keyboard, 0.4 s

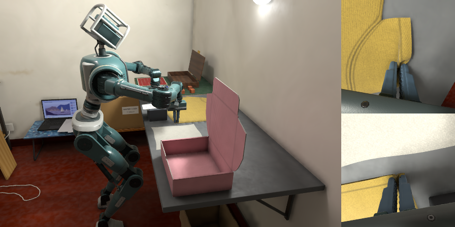R 33 652 1389, 0 100 -1, -98 0 -20, 6. L -103 652 1682, 0 100 -1, -98 0 -20, 6. Base. Camera 666, 0 40 92, 100 0 0

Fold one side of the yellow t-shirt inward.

R> d3 w1 L> d3 w1
